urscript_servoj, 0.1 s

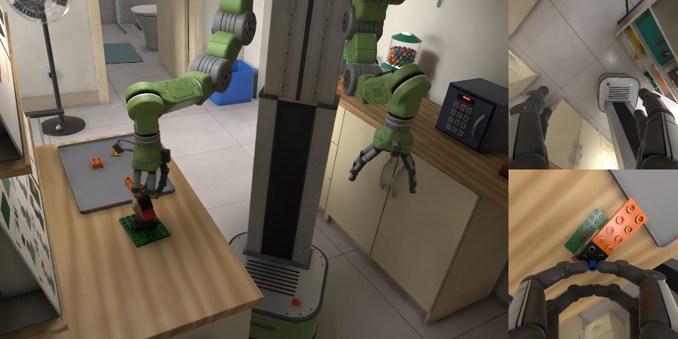R joints 10 -1 40 61 137 126 -59, 510 -269 122, -1 2 -100, -100 -8 0, 10, tips 19 -13 129, 18 13 129, -18 6 130, -18 -6 130. L joints 19 -38 63 91 66 -155 137, 353 293 204, 0 0 -100, 0 -100 0, 126, tips 18 74 147, 18 -74 147, -18 -74 147, -18 74 147. Torso joints 841. Base. Camera 1341 169 781, -83 -18 -53, -25 96 7
servoj([0.1770, -0.0175, 0.7045, 1.0692, 2.3839, 2.2039, -1.0280]) # right
rq_move(234) # right
set_thumb([0.019, -0.013, 0.129]) # right
set_index([0.018, 0.013, 0.129]) # right
set_middle([-0.018, 0.006, 0.130]) # right
set_ring([-0.018, -0.006, 0.130]) # right
servoj([0.3337, -0.6694, 1.0938, 1.5914, 1.1554, -2.7075, 2.3922]) # left
rq_move(0) # left
set_thumb([0.018, 0.074, 0.147]) # left
set_index([0.018, -0.074, 0.147]) # left
set_middle([-0.018, -0.074, 0.147]) # left
set_ring([-0.018, 0.074, 0.147]) # left
set_torso([0.841])
set_base([0.000, 0.000, 0.0000])

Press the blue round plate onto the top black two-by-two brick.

servoj([0.1806, -0.0126, 0.7032, 1.0622, 2.3877, 2.2084, -1.0344]) # right
rq_move(230) # right
set_thumb([0.019, -0.015, 0.129]) # right
set_index([0.018, 0.014, 0.129]) # right
set_middle([-0.018, 0.008, 0.130]) # right
set_ring([-0.018, -0.007, 0.130]) # right
servoj([0.3332, -0.6701, 1.0968, 1.5896, 1.1567, -2.7092, 2.3941]) # left
set_base([0.000, 0.000, 0.0003])
